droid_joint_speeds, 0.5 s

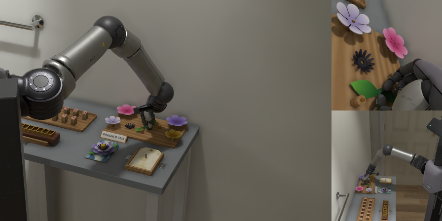R joints 118 37 -36 82 -93 46 52, 430 -488 807, 0 0 -100, 98 18 0, 4, tips 14 26 91, 15 49 93, 6 37 62, -8 34 55. Torso joints 759. Base. Camera -1149 -189 1753, 86 -20 -48, -19 -98 5

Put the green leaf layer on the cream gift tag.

[-0.05, 0.01, -0.01, -0.11, -0.04, 0.04, 0.10, 1.00, 0.000, 0.006, -0.004, 0.002, -0.003, -0.005, 0.000, 0.000, -0.010, 0.000, 0.000, -0.007, 0.000, 0.000, 0.000, 0.000]
